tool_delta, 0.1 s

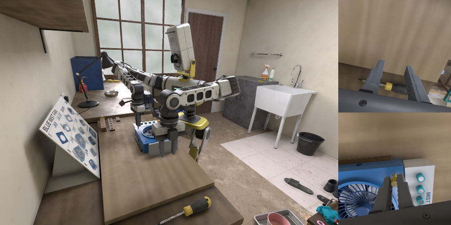R -169 407 852, -1 100 0, -53 0 85, 11. L 6 363 516, 0 100 0, 91 1 41, 37. Base. Camera 514, 1 36 93, 100 -3 0

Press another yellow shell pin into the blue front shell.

R500500511500500500489 L500500500 B500500500
